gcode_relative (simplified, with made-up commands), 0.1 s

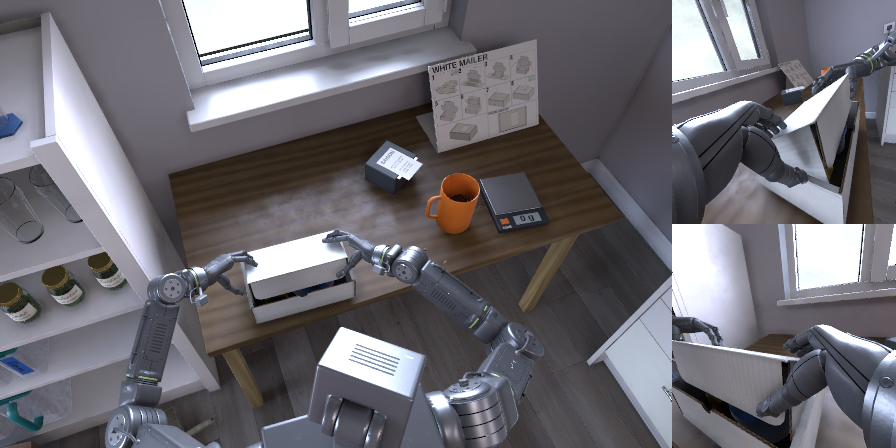R 564 -91 132, 11 82 -57, 94 10 32, 81, tips 14 -7 104, 18 87 105, 3 89 105, -11 90 102, -24 88 86. L 568 129 130, -12 -59 -80, -73 60 -33, 63, tips 13 -2 105, 18 -77 105, 3 -78 105, -11 -77 102, -23 -78 91. Base. Camera -112 46 1261, 56 -12 -82, -26 -96 -3

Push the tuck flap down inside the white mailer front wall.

T1 G91 G1 X-2.0 Y-0.2 Z-2.9 A0.1 B-1.4 C0.0 S80.6
T2 G91 G1 X-0.9 Y-0.1 Z-1.9 A0.2 B-0.7 C0.0 S59.6
